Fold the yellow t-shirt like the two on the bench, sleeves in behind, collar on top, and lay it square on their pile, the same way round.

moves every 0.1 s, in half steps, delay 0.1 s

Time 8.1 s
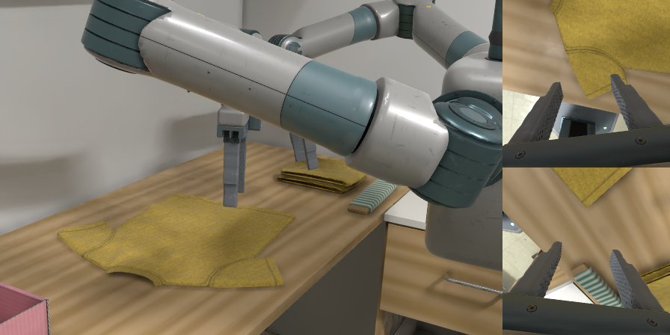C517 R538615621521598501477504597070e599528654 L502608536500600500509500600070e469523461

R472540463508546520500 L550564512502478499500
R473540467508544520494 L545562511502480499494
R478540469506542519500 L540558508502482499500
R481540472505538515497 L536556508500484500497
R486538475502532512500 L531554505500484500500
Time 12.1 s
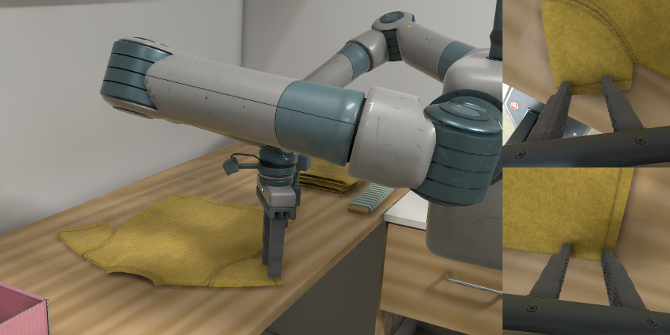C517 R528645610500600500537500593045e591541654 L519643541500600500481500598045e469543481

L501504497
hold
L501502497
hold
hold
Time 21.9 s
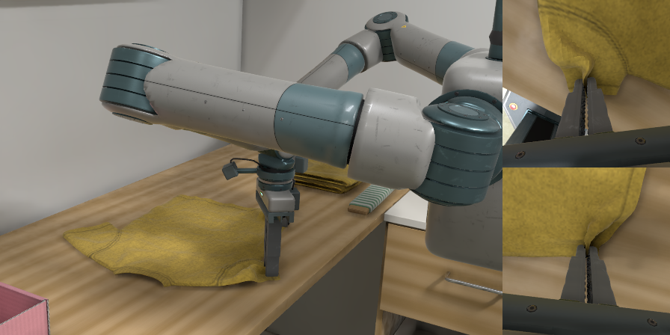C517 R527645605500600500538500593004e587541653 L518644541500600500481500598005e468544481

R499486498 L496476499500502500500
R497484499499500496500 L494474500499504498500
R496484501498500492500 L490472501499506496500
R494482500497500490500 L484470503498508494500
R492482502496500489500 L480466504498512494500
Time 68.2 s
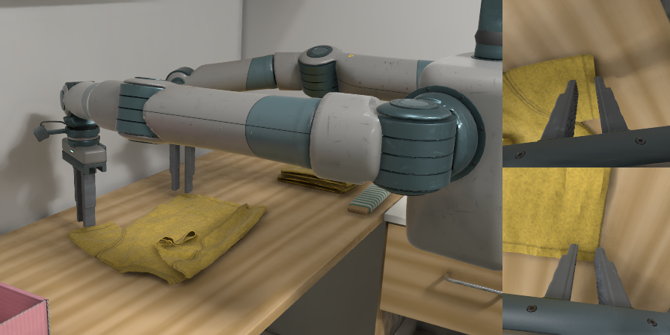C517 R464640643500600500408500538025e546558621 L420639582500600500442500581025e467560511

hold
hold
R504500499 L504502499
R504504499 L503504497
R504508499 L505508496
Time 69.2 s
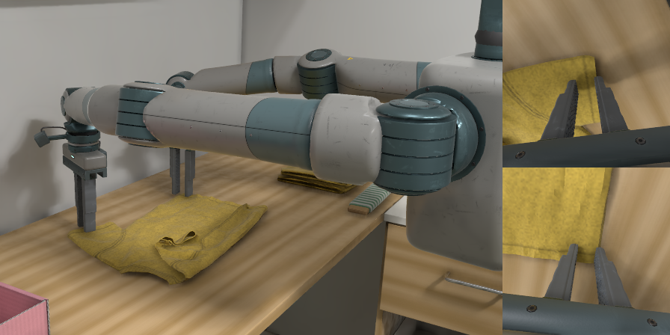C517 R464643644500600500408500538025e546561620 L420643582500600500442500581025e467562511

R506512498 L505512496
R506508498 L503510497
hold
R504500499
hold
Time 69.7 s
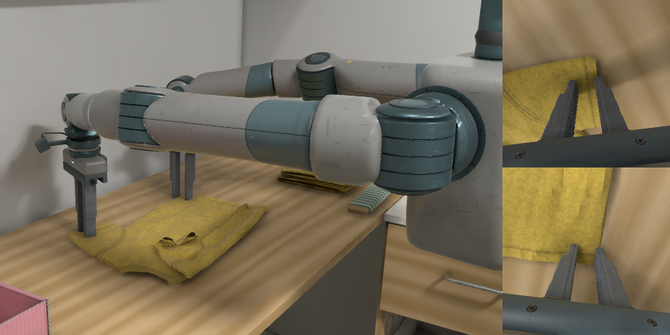C517 R464645644500600500408500538025e545562619 L420645582500600500442500581025e467563511

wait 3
R506500498 L503500497
R506502498 L503502497
R506504498
hold
L503502497
hold
hold
L503504497
hold
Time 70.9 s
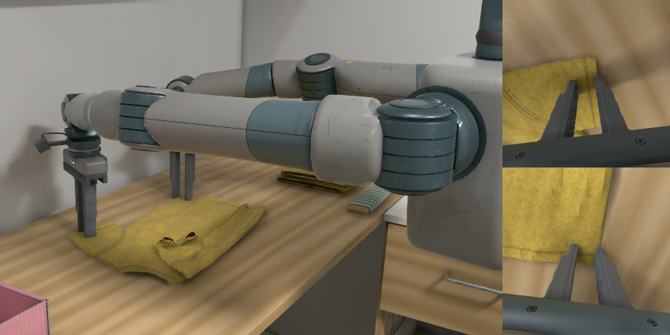C517 R464645644500600500408500538025e545562619 L420645582500600500442500581025e467564511

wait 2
L503502497
R506504498500498500494 L505502496500500500494
R508506498 L505502494
R510504497500500500497 L506504494500500500490
R509504495 L506504492500500500497
R509504495500500500495 L508502491500500500497
R511504495 L508504491
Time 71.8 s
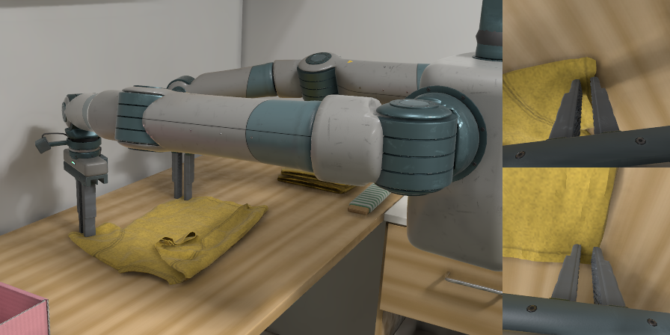C517 R465645643500600500407500538012e546562620 L420645581500600500442499581015e466563509

R511504495500500500497 L508504491500500500497
R511504495 L508502491
R511504496498500501497 L508504491499500498497
R511504496 L508504491
hold
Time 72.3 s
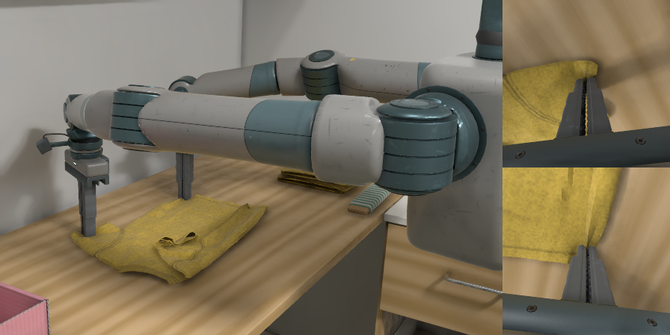C517 R466645643500600500407500538002e548561623 L421645580500600501442499581004e465563507

R507504496500500500500 L506504494498500501500
L505504494
R505506496 L505504494498500501490
hold
hold
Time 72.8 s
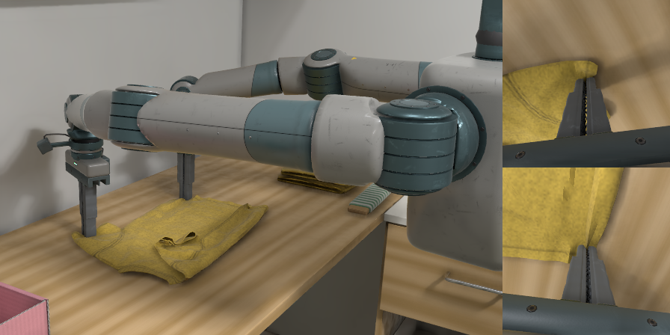C517 R466645643500600500407500538002e549560624 L422645580499600500442500581003e464562507

hold
hold
hold
hold
hold
hold
hold
hold
hold
hold
hold
hold
L503506497
hold
L503504497
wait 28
L503506497
hold
L503504497
hold
hold
R505504496 L503500495
R507502496 L503494495500498500500
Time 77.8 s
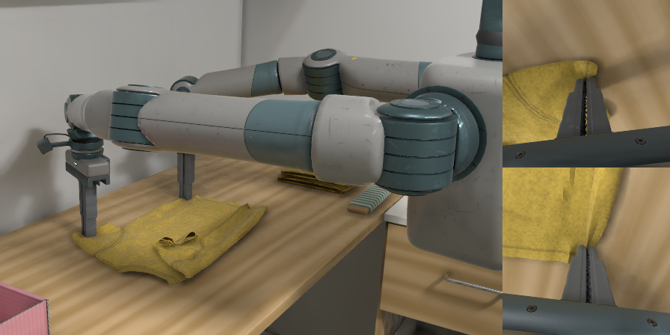C517 R466645643500600500407500538002e549560624 L422645580500600500442500581003e465562507

R507498496 L505488496499496498500
R507496496 L507480496
R507492496 L509474495500494500500
R507488496 L511470495500492500500
R507484496 L515466493500486500500
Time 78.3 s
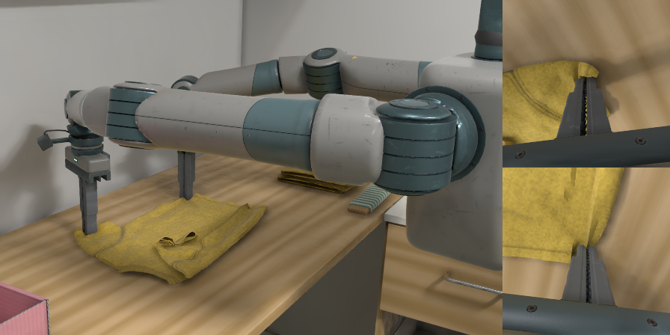C517 R467644642500600500407500538002e550559625 L422642579500600500439500579003e463560505

R509484495 L518464492502482499500
R511482496 L526460490500478500500
R513482494 L531458486499478498500
R515482493 L539456484499476498500
R517484495 L542458481499476498500
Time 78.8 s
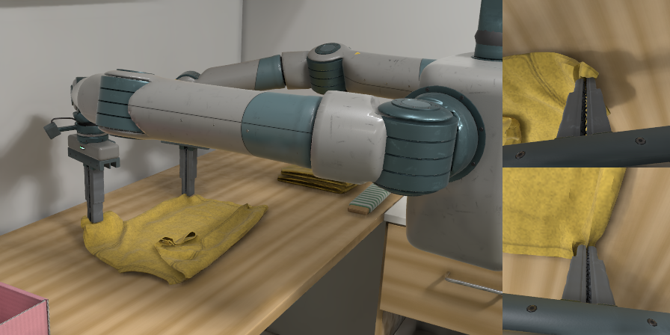C517 R469641642500600500407500538002e552557627 L427634577500600500428500570003e461554499

R519486494 L544460480500474500500
R518486492 L547462481500474500500
R518486492 L548466481500472500500
R518486492 L548468481499472498500
R520488492 L548470481499474498500
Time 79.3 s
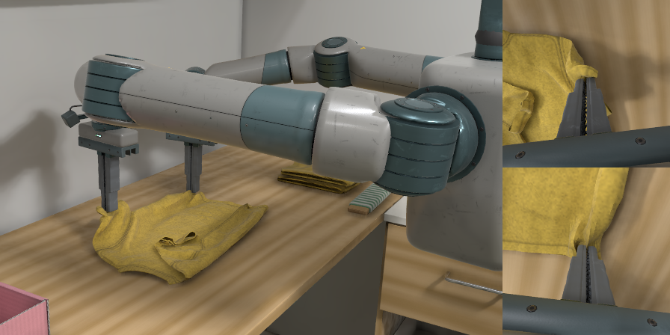C517 R472638641500600500407500538002e556554631 L436627574500600500416500555003e458548491

R520490492 L548472481499476498500
R520492492 L547474481500478500500
R518492492 L547480481500480500500
R517492493 L542482481500482500500
R515494493 L536484482499484498500
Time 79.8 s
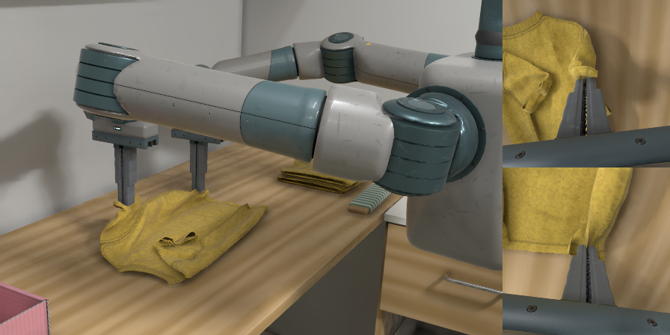C517 R475637639500600500407500538002e559551634 L445622570500600500409500541003e457544486

hold
L515494493500494500500
L506498498
R502498499
hold
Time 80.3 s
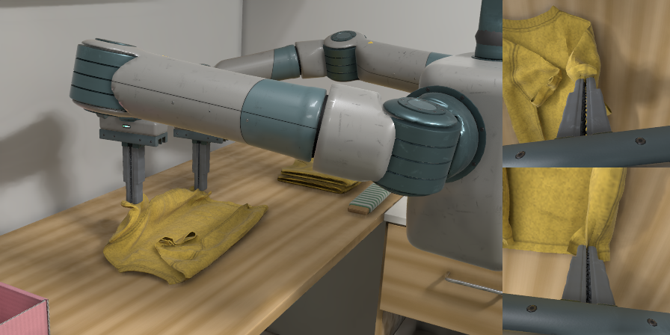C517 R476637639500600500407500538002e560551635 L448621569500600500407500537003e457543484

hold
hold
hold
R500498500 L500498500
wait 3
L502498499
hold
hold
R508498498e494496495 L510500497500496500500
R513496494e498496501 L517500493500492500500
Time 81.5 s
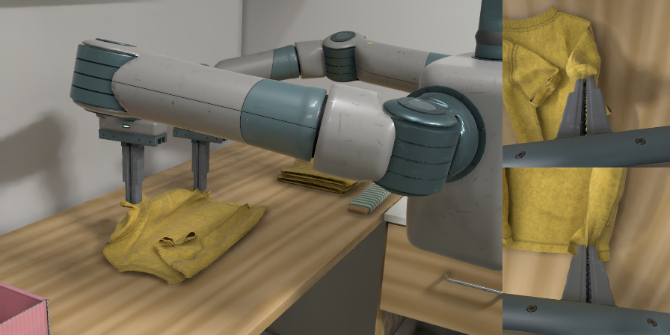C517 R476637639500600500407500538002e560551635 L448621569500600500407500537003e457543484

R518496492e504494505 L522502491500488500500
R520496492 L526502490500484500500
R524496490 L530504489500484500500
R527496492 L534506487500482500500e500496492
R528496489 L535508485499480498500
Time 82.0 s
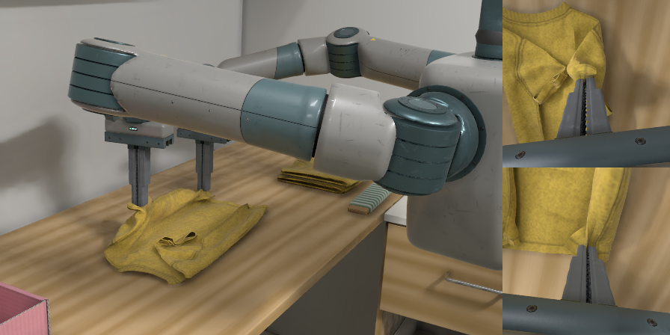C517 R479637637500600500407500538002e563548638 L452622567500600500404500528003e457542482

R528496489 L537510484499478498500
R528496489 L537510484499478498500
R527498487 L538512486500478500500
R527498487499500498500 L537514484500478500500
R528500489 L537516484500476500500
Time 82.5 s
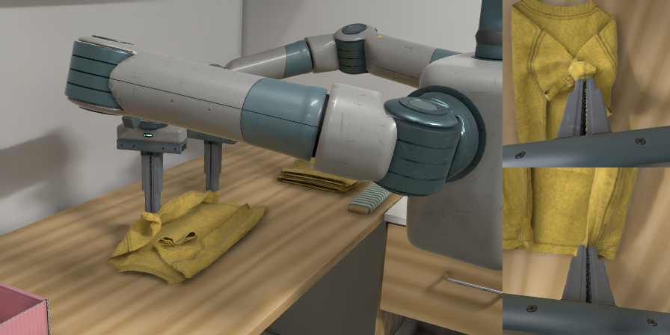C517 R485636635500600500407500538002e568547641 L460625564500600500401500513003e456542480

R528500489 L535518485500478500500
R526502490 L534520487500480500500
R524506490 L534522487500482500500
R524508488 L532524488500482500500
R522510489 L529524487500482500500
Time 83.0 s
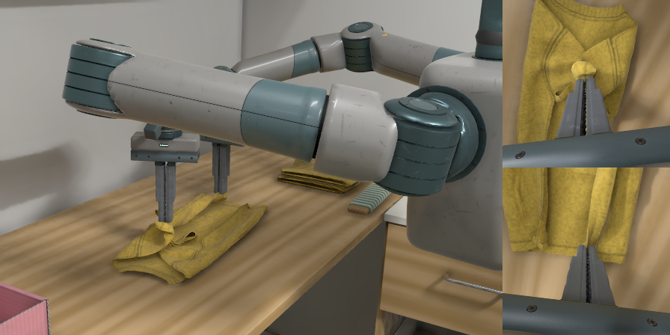C517 R490637633500600500407500538002e571546644 L467629562500600500400500498003e456543479

R520510492e508498504 L526524488500482500500
R518510492e503504503 L524524488500484500500
R515510493e505504503 L520522492500486500500
R515510493 L518520492500488500500
R513508496 L515518493500490500500
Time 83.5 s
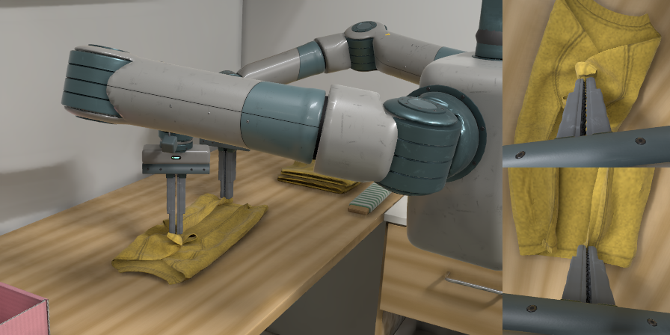C517 R493640632500600500407500538002e574546645 L471634560500600500401500487003e455545479

hold
hold
L504500499
R501498497
hold
hold
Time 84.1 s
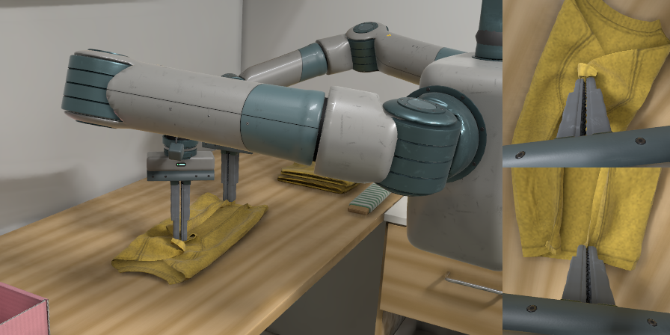C517 R494641631501600500407501538002e574547645 L473636559500600500401500483003e455546479

hold
R503500497 L503500497500498500500
R503502497 L507502496
R505504496 L511506495502496499500
R506504498501500502500 L513508494
R508506498 L513508494500496500500
R507506496 L513508494500496500500
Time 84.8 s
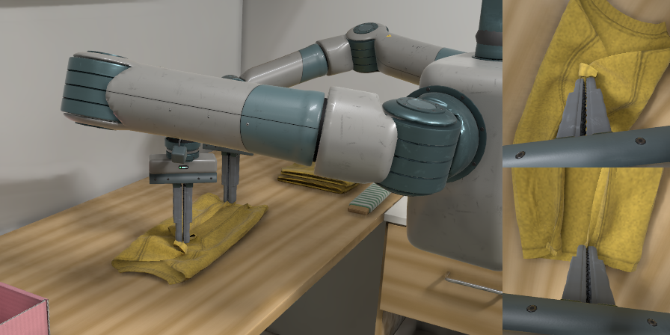C517 R495642631500600500407500538002e575547646 L474638558500600500402500481003e455547478

L511508495500496500500
R505504496500502500514 L511506495500498500513
R506502498 L510504497500498500500
R510500497 L510500499
R510498497 L511500501e502494508
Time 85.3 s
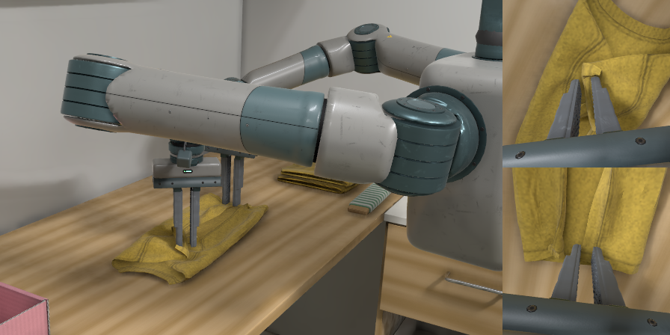C517 R496643631500600500408500538016e575547646 L476639558500600500402500480016e455548479

R511498495 L511498501e502494508
L511498501e502496506
R505496496 L511496501e501504510
R505496496 L513496500e501504510
R507494496500500500506 L517494501500500500506e501502510
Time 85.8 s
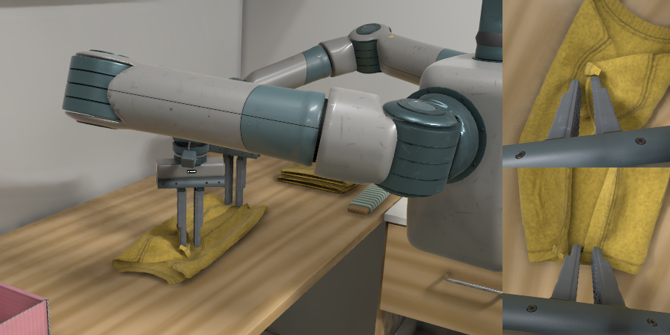C517 R497643630500600500408500538016e576547647 L478639558500600500402500479016e455546480

R507490496 L520490502e503494510
R508480498500500500508 L520482502500500500508e503492510
R511470495 L520472502
R515462493501500502510 L518462503500500500510
R517454493 L518454503
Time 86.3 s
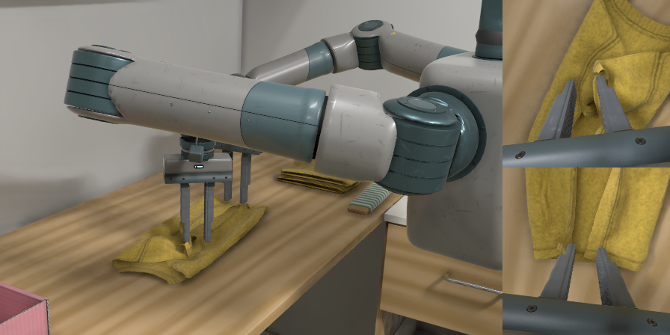C517 R499639629500600500408500538040e578544647 L482635559500600500402500479040e456544481

R515450493 L515450502
R510448497 L511450501
R505454496e501474496 L506454500
R501468497 L502468499
R501482497 L501482497500500500503
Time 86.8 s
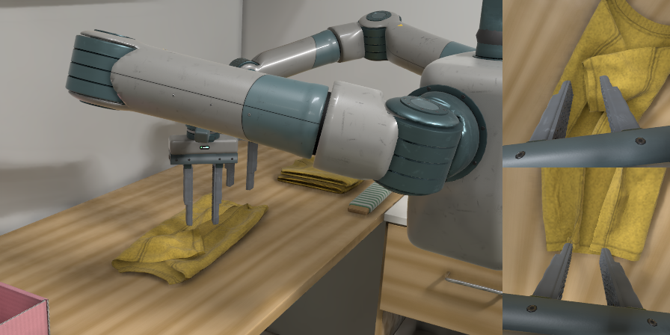C517 R500630629499600500408499538040e581539648 L484626559500600500402500480040e457539481

hold
hold
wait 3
R504498499500506500500 L499498503500506500500
R506498498498512501500 L498496507500512500500
R510498497498518501500 L497496511500518500500
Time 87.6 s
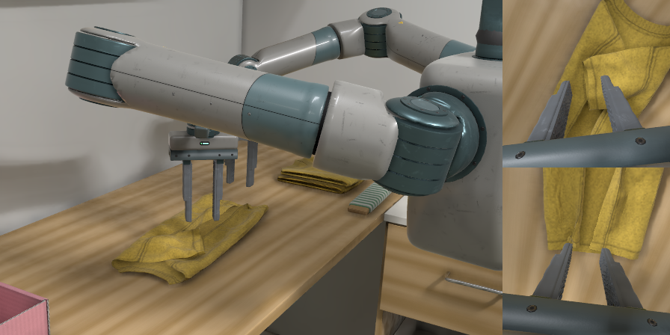C517 R501629629499600500408499540040e581538648 L483625559500600500402500481043e457539481

R511498496498522501500 L496494514500522500500
R511498495499524503500 L497494516501524502500
R511498495499526503500 L495494516501526502500
R513498494497528503500 L495494518500528500500
R513498496496530501500 L494494521500528500500
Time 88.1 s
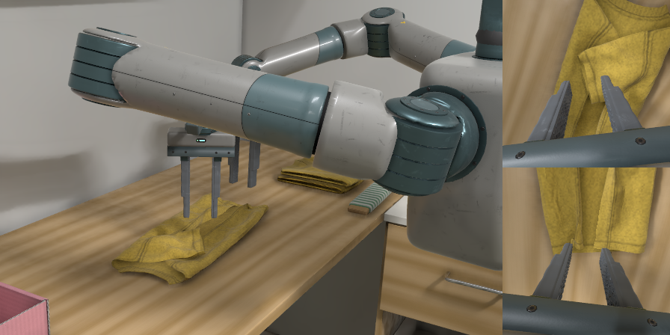C517 R502629628498600499416499554040e584538649 L482625563500600500400500497043e457539484

R513500496496530501500 L493496523500530500500
R513500494497532503500 L493496525500532500500
R513500494497534503500e512496505 L493496525500534500500
R513498494497536503500 L494496527500536500500e508500527
R513498494497538503500 L492496530501536502500e509500529
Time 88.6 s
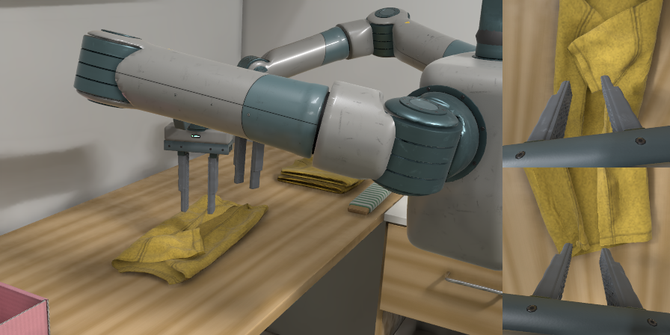C517 R505630627496600497431499572040e587537651 L481624568500600500402500520043e458540488

R513498494497538503500 L492496534503538501500
R513500494497540503500 L490498537503540501500
R513500494497540503500 L491498538500542500500
R510500493497540503500 L490500541500544500500
R510500493497540503500 L488498543500546500500
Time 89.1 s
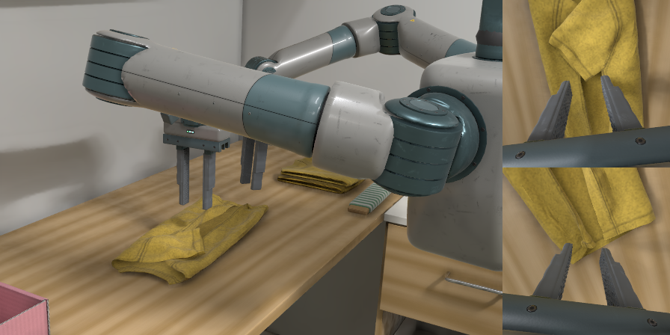C517 R507630627493600496453500588040e591537652 L479624575500600500411500546043e460541494

R510502493499540504500e507494502 L487500546501548502500
R510502493499540504500e507494502 L486500550501550502500
R510504491499540504500e504492501 L488502554501550502500
R510506491499542504500 L486502557501550502500
R510506491499542504500 L487504559501550502500
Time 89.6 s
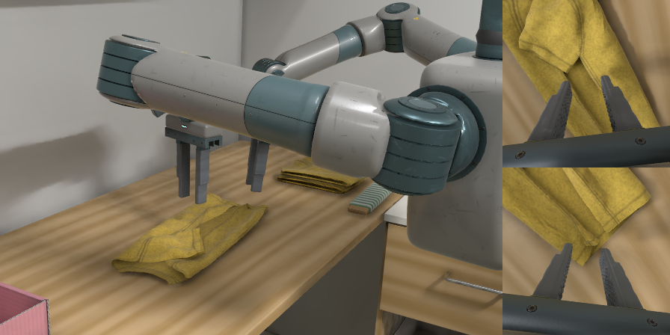C517 R509631625489599498481500598040e593535653 L476624586500600500433500574043e464544504

R508506491499542504500 L487504560501552502500
R508506491501542504500 L489504560501552502500
R508506491501542504500 L492504561501552502500
R506506492499540504500 L495506558501552502500
R504504492499540504500e495498497 L499506557501550502500
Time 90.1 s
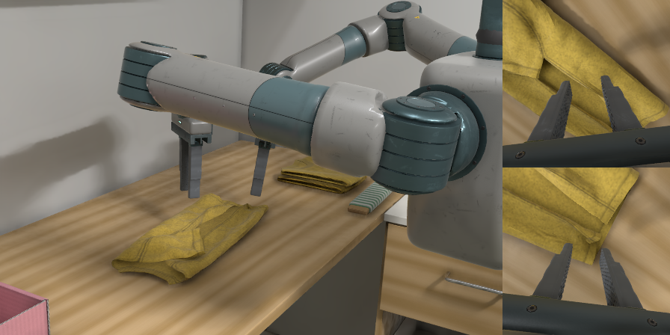C517 R511632624486599502511499599040e593534653 L473625599499600500464500593043e470548516

R503506495499538504500 L503508556501550502500
R503506495501534504500 L508508554501548502500
R501506496501524502500 L512508553501544502500
R500506494 L517510553502540499500
R500506494500506500500 L519512553502538499500
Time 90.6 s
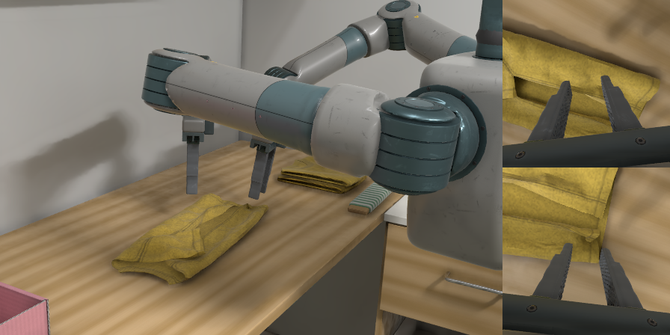C517 R511634623484599505534500594040e593534652 L474627611499600500498500600043e478551527

R500508494 L520516552502536499500
R500506494500504500500 L520516550501534502500
R500506494 L519516548501532502500
R500506494 L519516542501532502500
R501506496500502500500 L518518538501530502500
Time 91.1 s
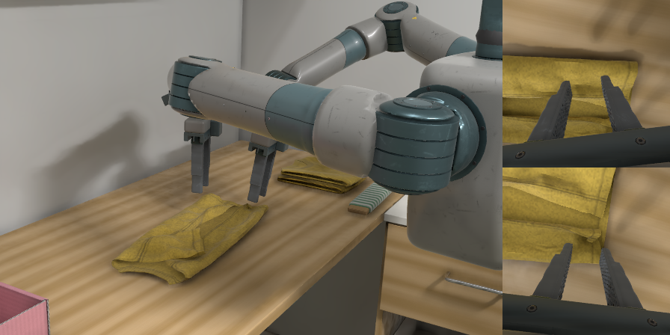C517 R511636623484599506537500593040e592535652 L478631622499600500523500597043e488556538

R499506496 L516516533503522501500
R499504496 L513516529502514499500
R499504496 L512514524502508499500
L512514519500506500500
R501502496 L511514515
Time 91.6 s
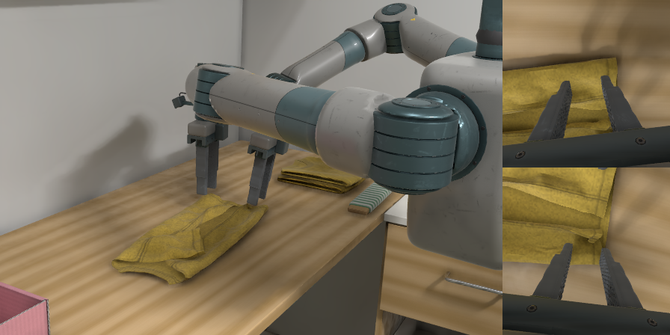C517 R510637622484599506538501593040e591536652 L481635629499600501535500594043e497559545

R501502496 L510514513
R501502496 L508512512501502502500
R499502498 L507510510
L506506505
hold
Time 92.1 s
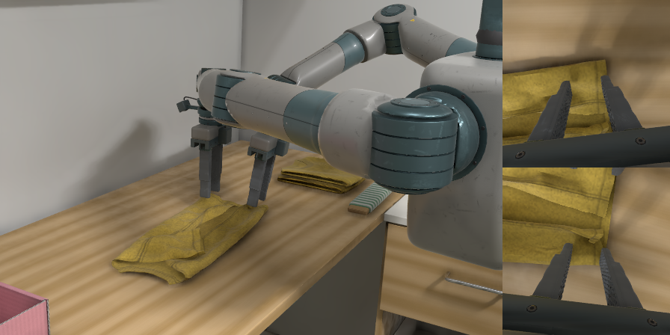C517 R510638622484599506538501593040e591536652 L483638633499600500537500593043e504562550

hold
R501498496 L503498495
hold
hold
R501500497501500502503 L503500495500502500500
R501504497 L502504493
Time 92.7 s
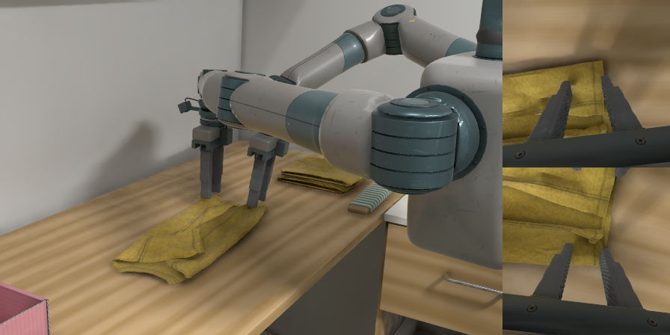C517 R510638622484599506538501593040e591536652 L483638633499600500537500593043e505562550

R501508497 L501508491
R501510497 L501510491
R501512497502500499500e491502497 L501512491502500499500
R501514497e488504495 L503514491
R501514497 L503514491
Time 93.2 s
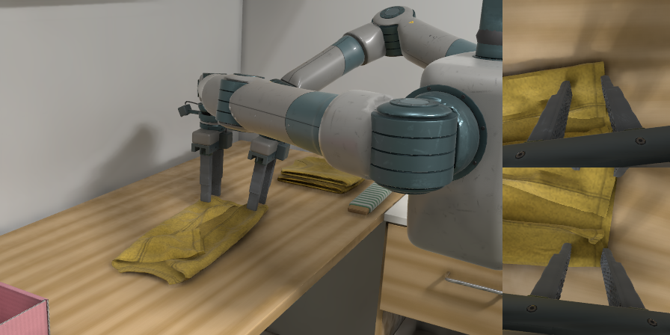C517 R511641622484598506538500593043e590537652 L483641633499600501538500592043e503564549

R501512496 L501514491
R501510497 L501512491
R501508497 L501510491
R501506497
hold
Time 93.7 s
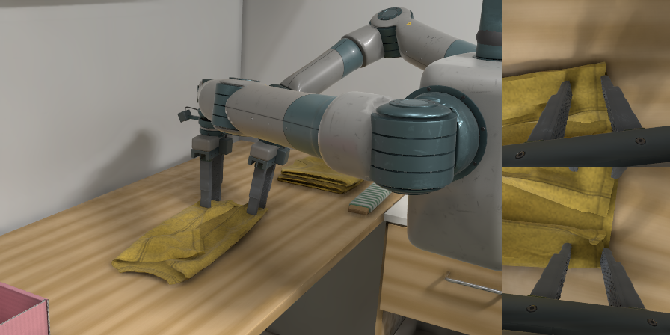C517 R511643622484598507538500593043e589538652 L483644632499600501538500593043e502565548

hold
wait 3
L502498493
R499500496 L503498491
hold
hold
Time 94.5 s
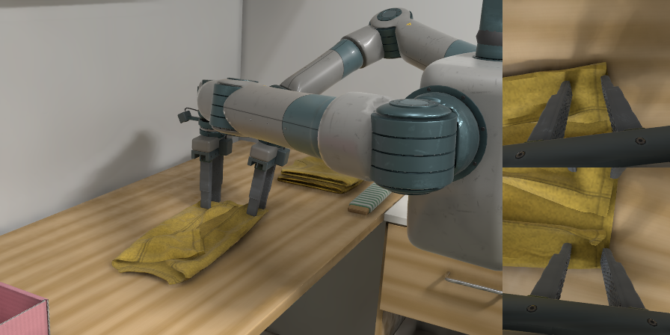C517 R510644622484598507538500593043e589539652 L483644632499600501538500592043e501565548

hold
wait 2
R501500497 L501500496
R499502498 L501502496
R499504498 L501504496
L501502496501502502500
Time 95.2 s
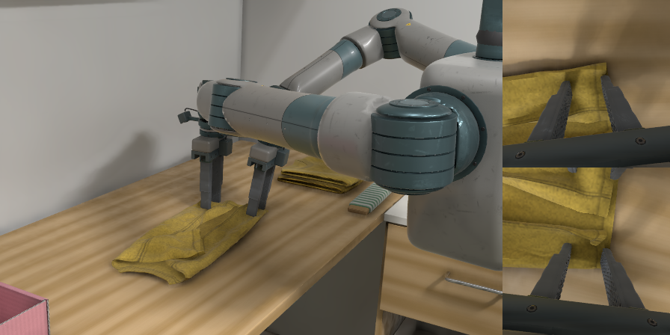C517 R510644622484598507538500593043e589539652 L483644632499600501538500593043e501565548

hold
L500502494
R499504498 L500504494500500500500
hold
hold
hold
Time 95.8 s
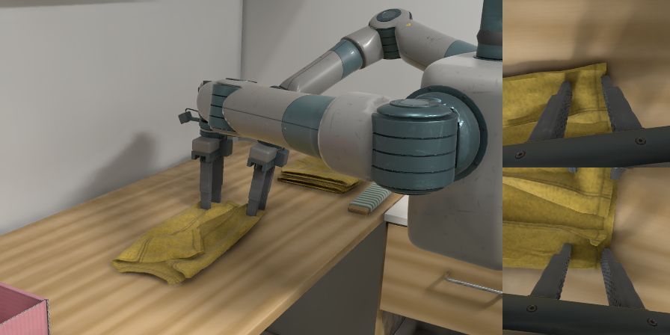C517 R510644622484598507538500593043e588539652 L483644632498600501538499592043e501565547

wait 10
L501504496
R499504498501502502495 L501504496500500500495
R499504496 L500504494
R500504494500500500493 L499504490500500500490
R498504492 L498504488
